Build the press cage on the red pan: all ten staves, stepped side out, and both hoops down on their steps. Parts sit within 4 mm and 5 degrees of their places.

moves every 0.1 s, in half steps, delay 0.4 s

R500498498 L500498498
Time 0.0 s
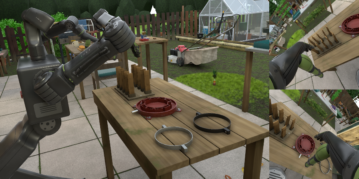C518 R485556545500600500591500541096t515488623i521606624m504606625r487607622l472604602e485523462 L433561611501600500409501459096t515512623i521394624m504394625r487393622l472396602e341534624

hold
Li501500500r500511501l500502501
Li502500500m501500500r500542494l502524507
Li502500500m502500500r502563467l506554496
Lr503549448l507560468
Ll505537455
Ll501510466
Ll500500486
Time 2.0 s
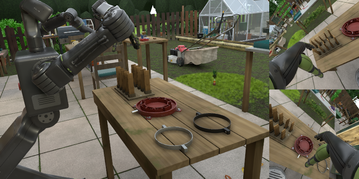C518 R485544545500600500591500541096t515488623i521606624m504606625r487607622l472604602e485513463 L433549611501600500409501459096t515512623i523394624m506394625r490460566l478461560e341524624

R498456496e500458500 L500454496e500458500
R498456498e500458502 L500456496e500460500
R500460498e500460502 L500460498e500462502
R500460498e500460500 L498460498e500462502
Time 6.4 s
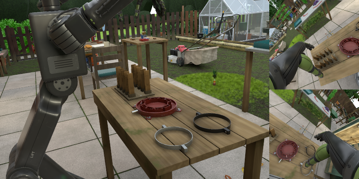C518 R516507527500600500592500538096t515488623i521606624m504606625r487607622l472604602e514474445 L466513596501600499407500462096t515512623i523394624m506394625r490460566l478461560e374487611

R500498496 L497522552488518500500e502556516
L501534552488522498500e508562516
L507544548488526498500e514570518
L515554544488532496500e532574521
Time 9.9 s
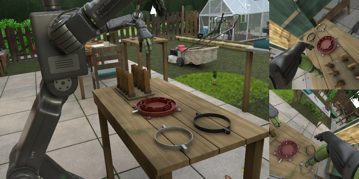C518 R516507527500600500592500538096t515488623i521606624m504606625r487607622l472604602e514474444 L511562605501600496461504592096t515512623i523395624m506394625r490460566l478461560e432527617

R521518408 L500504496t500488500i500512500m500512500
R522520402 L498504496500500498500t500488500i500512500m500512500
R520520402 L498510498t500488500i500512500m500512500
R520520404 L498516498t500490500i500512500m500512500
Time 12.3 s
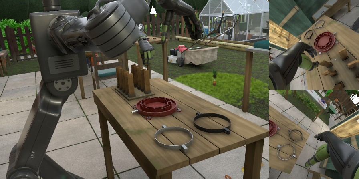C518 R535525449500600500592500538096t515488623i521606624m504606625r487607622l472604602e487510375 L511580604502600496461505592023t515472625i524434625m506434625r490460566l479461560e431535615

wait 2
L496498502
hold
L498498500
hold
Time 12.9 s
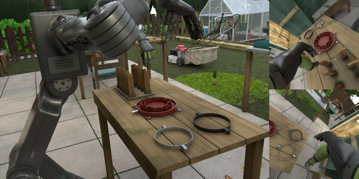C518 R535525449500600500592500538096t515488623i521606624m504606625r487607622l472604602e487510375 L511580604502600496461505592023t515472625i524434625m506434625r490460566l479461560e431535615

L498498500
L498506502
L498518502
L498534504
L498544506
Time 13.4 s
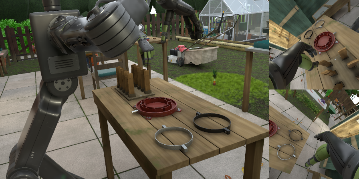C518 R535525449500600500592500538096t515488623i521606624m504606625r487607622l472604602e487510375 L511581605502600496461504592023t515472625i524434625m506434625r490460566l479461560e431535615

L498546504
L498540500
L498532500
L498522500e504500498
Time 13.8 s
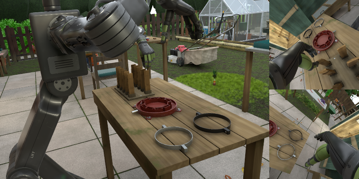C518 R535525449500600500592500538096t515488623i521606624m504606625r487607622l472604602e487510375 L511586606502600496461504592023t515472625i524434625m506434625r490460566l479461560e432537615

L498510498e502496500
L498500500
hold
hold
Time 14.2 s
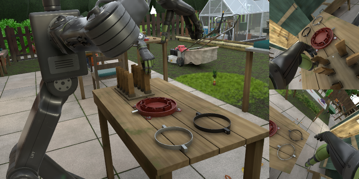C518 R535526449500600500592500538096t515488623i521606624m504606625r487607622l472604602e487510375 L511596606502600496461504592023t515472625i524434625m506434625r490460566l479461560e433540613

L496498498
Lt500494500i500505500m500505500
L496498500
Lt500494500i500505500m500505500
Lt500495500i500505500m500505500
Lt500495500i500505500m500505500
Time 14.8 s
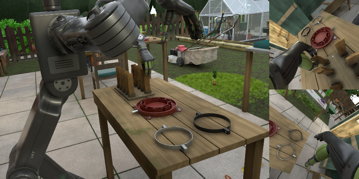C518 R535525449500600500592500538096t515488623i521606624m504606625r487607622l472604602e487510375 L510596606502600496461504592023t515472625i524434625m506435625r490460566l479461560e432540613

Lt500495500i500505500m500506500
Lt500494500i500505500m500506500
Lt500496499i500501500m500502499
Lt501491496i499503498m500503497r500500498l500500498
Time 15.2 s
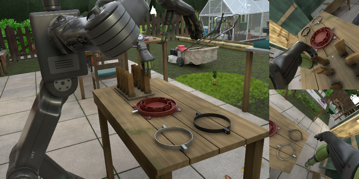C518 R535525449500600500592500538096t515488623i521606624m504606625r487607622l472604602e487510375 L510596606502600496461504592008t515465625i524441626m506442626r490460566l479461560e432540613

Lt501486494i498505497m500505496r500500497l500500497
Lt501486494i498506497m500506496
L498484498t501487495m500506497r500500497l501500497
L498468498t501487496r500500497
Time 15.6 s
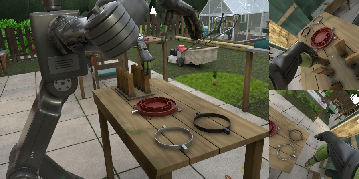C518 R535525449500600500592500538096t515488623i521606624m504606625r487607622l472604602e487510375 L510596606502600496461504592004t515463626i524444626m506444626r490460566l479461560e432540613

L498450498l501499498
L500442488502498500500r500500497l500500498
L509458458502492500500
L519480426500488500500r500500497l500500498
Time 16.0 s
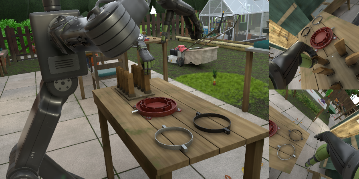C518 R535526449500600500592500538096t515488623i521606624m504606625r487607622l472604602e487510375 L510595606502600496461504592003t515462624i523444625m507444625r490460563l479461557e432540614

L524494406498488500500
R498498500 L528500400500486500500
L528502398500486500500r499499499l500499499e520504490
L526500398500486498500
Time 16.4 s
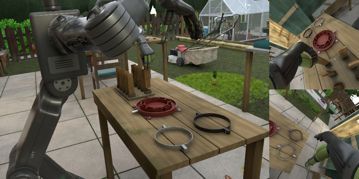C518 R535525449500600500592500538096t515488623i521606624m504606625r487607622l472604602e487510375 L512585600502600497458503591003t515462624i523443625m507444625r491460559l479461554e431537615

L526500398500484498500
L528500398500484498500r500499499l500499499
L528500400500486500500
L528500402500486500500
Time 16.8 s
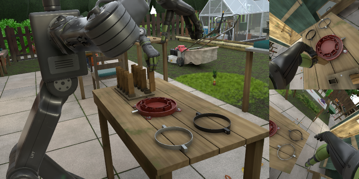C518 R535526449500600500592500538096t515488623i521606624m504606625r487607622l472604602e487510375 L519585577502600497449503586003t515462624i523443625m507444625r490459557l479460552e436539613

L525502410500486498500r500498499e547502467
L521504418498490498500e542502469
L515506440498494498500
L509508460
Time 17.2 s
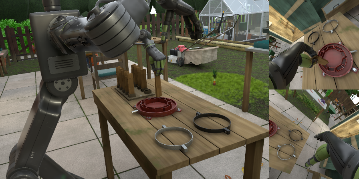C518 R535525449500600500592500538096t515488623i521606624m504606625r487607622l472604602e487510375 L526585555502600497440503580003t515462624i523443625m507444625r490458557l478459551e445541606

R496496502 L504504478500498500500
L502502488
L500500496
hold
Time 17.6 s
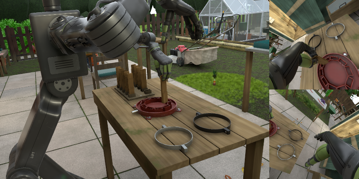C518 R535526448500600500592500538096t515488623i521606624m504606625r487607622l472604602e488510375 L531587538503600497434504575003t515462624i523443625m507444625r490457556l478459551e453542600

L496498500
hold
hold
hold
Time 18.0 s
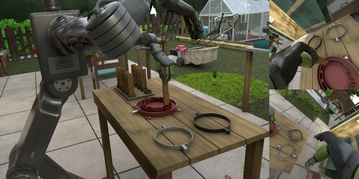C518 R535525449500600500592500538096t515488623i521606624m504606625r487607622l472604602e487510375 L532588536503600497434504575003t515462624i523443625m507444625r490457556l478459551e454542599

hold
L496498502
hold
L498498502
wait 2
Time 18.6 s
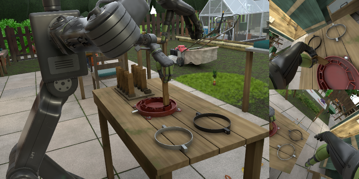C518 R535525449500600500592500538096t515488623i521606624m504606625r487607622l472604602e487510375 L531588536503600497434504575003t515462624i523443625m507444625r490457556l478459551e454542599

L496498498500504500500
L496500496500512502500
L498504496500512502500
L500506498498506500500
L498510500
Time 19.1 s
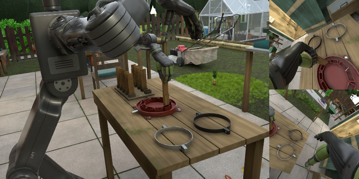C518 R535525449500600500592500538096t515488623i521606624m504606625r487607622l472604602e487510375 L531588536503600497435504576003t515462624i523443625m507444625r490457556l478459551e454542599

L496510502
L496510502
L498508502
L498508500
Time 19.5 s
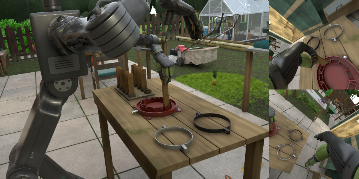C518 R535526449500600500592500538096t515488623i521606624m504606625r487607622l472604602e487510375 L532590535502600496439504579003t515462624i523443625m507444625r490457556l478459551e455543598

L498508500
L496510500
L496510502
L498508502i500505498
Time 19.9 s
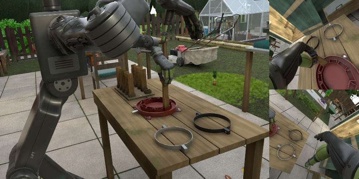C518 R535525449500600500592500538096t515488623i521606624m504606625r487607622l472604602e487510375 L531592535502600496439504579003t515462624i523443625m507444625r490457556l478459551e454545598

L498508502
L498510500
L498506500
hold
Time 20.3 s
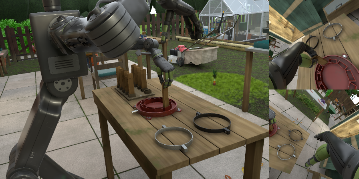C518 R535525449500600500592500538096t515488623i521606624m504606625r487607622l472604602e487510375 L531595535502600496439504579003t515462624i523443625m507444625r490457556l478459551e454546597

hold
L498498502
hold
hold
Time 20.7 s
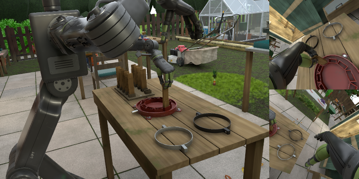C518 R535525449500600500592500538096t515488623i521606624m504606625r487607622l472604602e487510375 L532596535502600496439504579003t516461624i524443625m507444625r490457556l478459551e454546597

hold
hold
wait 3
Lt501488496i499505499
Lt500494498i499502499m499503499
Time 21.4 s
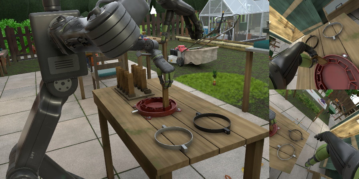C518 R535525449500600500592500538096t515488623i521606624m504606625r487607622l472604602e488510375 L532596535502600496439504579003t516462624i524443625m507444625r490457556l478459551e454546597

Lt500501500i500500499m500499500
Lt500502500i500498500m500498500
L498498500t500504500i500496500m501496500
Lt500506500i500493501m500494500r500502502l500501501
Li500496500r500501504l500501503
Lr500503504l501503504
Lr500501506l501501505
L498488500r500500504
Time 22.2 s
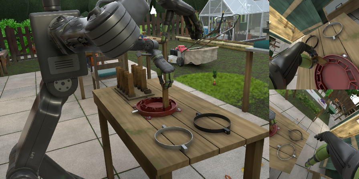C518 R535526449500600500592500538096t515488623i521606624m504606625r487607622l472604602e487510375 L532596535502600496439504579012t515466625i524439625m507439625r490457556l478459551e454546597

L496476500r500500504l500500503
L494456502
L492434506r500500502l500500502
L478434526500504498500
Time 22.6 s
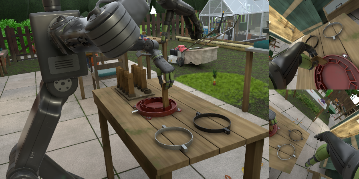C518 R535525449500600500592500538096t515488623i521606624m504606625r487607622l472604602e487510375 L532596535502600496439504579017t515469625i524437625m507437625r490460562l479461556e454546597

L459454553500506500500r500500501
L443476573500508500500
L435490581500510500500
L433498583500510500500e429490545
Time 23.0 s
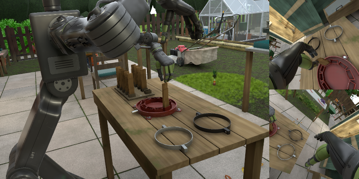C518 R535526448500600500592500538096t515488623i521606624m504606625r487607622l472604602e487510375 L530583537503600496440504580018t515469625i524437625m507437625r490459565l478461559e453541600

L435500581500510500500e431488539
L437500581500512502500e431490533
L435498583498512502500e428490529
L435498583498510500500e428488525
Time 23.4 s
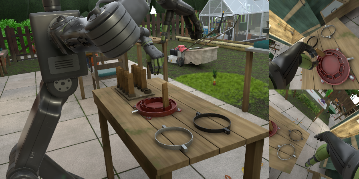C518 R535525449500600500592500538096t515488623i521606624m504606625r487607622l472604602e487510375 L517580554503600497446504584018t515469625i524437625m507437625r490460566l478461559e438539611

L435500583500510500500e428484521
L435500583500510502500
L437498583500510500500
L443512573500510500500
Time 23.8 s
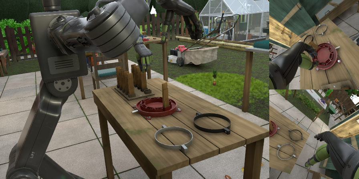C518 R535526449500600500592500538096t515488623i521606624m504606625r487607622l472604602e487510375 L503580572503600496453505588018t515469625i524437625m507437625r490460566l478461559e421536618

L453530561500508500500
L469548539
L488556514
L498552502
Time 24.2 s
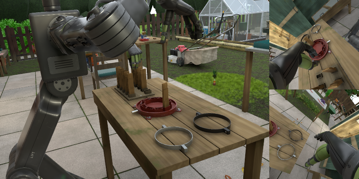C518 R535525449500600500592500538096t515488623i521606624m504606625r487607622l472604602e487510375 L489582590503600496459505591018t515469625i524437625m507437625r490460566l478461559e407533621

L500538498
L498520498
hold
L498500500
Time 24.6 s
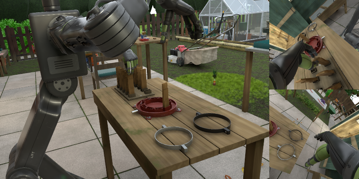C518 R535525449500600500592500538096t515488623i521606624m504606625r487607622l472604602e488510375 L485593595502600496461505592018t515469625i524437625m507437625r490460566l478461559e405536620

hold
Lt500498500m500501500
Lt500494500i499504501m500505500
hold
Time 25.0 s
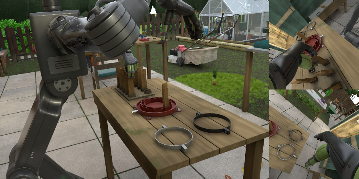C518 R535525449500600500592500538096t515488623i521606624m504606625r487607622l472604602e487510375 L485596595502600496461505592018t515469625i524437625m507437625r490460566l478461559e405537620

Lt499495500i500505500m500505500
Lt499495500i500507500m500505500
Lt500495500i500506500m500505500
Lt500498499i500504499m500501499
Lt501493497i499503498m499502498
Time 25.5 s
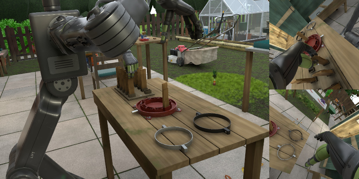C518 R535525449500600500592500538096t515488623i521606624m504606625r487607622l472604602e487510375 L485596595502600496461504592008t516464625i524440626m507441625r490460566l478461559e405537620

Lt501487495i499504497m499504497r500500497l500500497
Lt502485494i498506497m499506497l501500497
Lt502486495m500507497r500500497
L498488498r500500497l501499498
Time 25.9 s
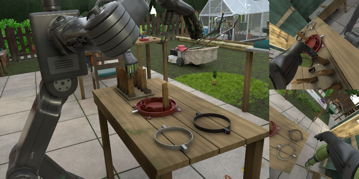C518 R535525449500600500592500538096t515488623i521606624m504606625r487607622l472604602e487510375 L485596595502600496461505592005t515463625i524444626m507444626r490460566l478461559e405537620

L498472498l501499498
L500456498500502502500r500500497l500500498
L502444492t501487496r500500497l500500498
L515450468500504500500e522490502
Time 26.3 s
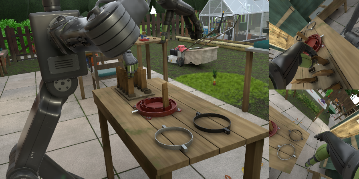C518 R535525449500600500592500538096t515488623i521606624m504606625r487607622l472604602e488510375 L485596595502600496461505592003t515462624i524444625m506443625r490460563l479461556e405537620

L531474437500510500500r499499497l500499498e546502497
L543492413500516500500
L548498405502516500500
L550500401502516500500r500499499l500499499
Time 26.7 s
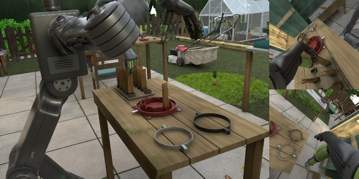C518 R535525449500600500592500538096t515488623i521606624m504606625r487607622l472604602e488510375 L486586594502600496462504592003t515462624i524444625m507444625r491460559l479460554e406534621

L548500403500516500500
L548500403500516500500e585516465
L548500403500516498500r500498499e587510459
L548500405500516498500e585510453
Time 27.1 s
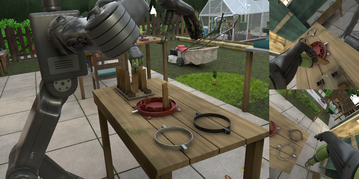C518 R535525449500600500592500538096t515488623i521606624m504606625r487607622l472604602e488510375 L496585575501600496472504596003t515462624i524444625m507444625r490459557l478459552e423539617

L549500407500514500500e581510447
L543502419500510500500e569506449
L533506433498508498500e553506455
L523508450
